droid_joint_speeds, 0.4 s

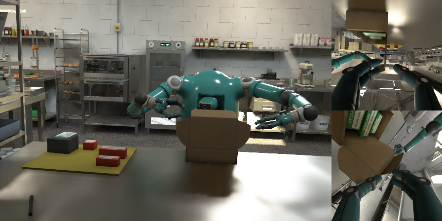R joints 48 52 -7 95 116 -58 -95, 570 -161 240, 34 93 -16, -62 35 70, 23, tips 0 -20 144, 12 20 146, -12 20 146. L joints 86 57 -66 41 -20 86 -3, 623 214 198, 1 -95 -32, 100 1 -1, 28, tips 0 23 146, 12 -22 147, -12 -22 147. Torso joints 449. Base. Camera 2137 -78 530, -98 -10 -18, -11 99 3

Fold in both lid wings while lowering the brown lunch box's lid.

[0.47, 0.08, -0.07, -0.78, 0.00, -0.88, -1.27, 0.78, 0.000, 0.000, 0.000, 0.000, 0.000, 0.000, 0.000, 0.000, 0.000, -0.01, -0.01, 0.00, -0.01, 0.00, 0.00, 0.00, 0.78, 0.000, 0.000, 0.000, 0.000, 0.000, 0.000, 0.000, 0.000, 0.000, 0.001, 0.000, 0.000, 0.000]
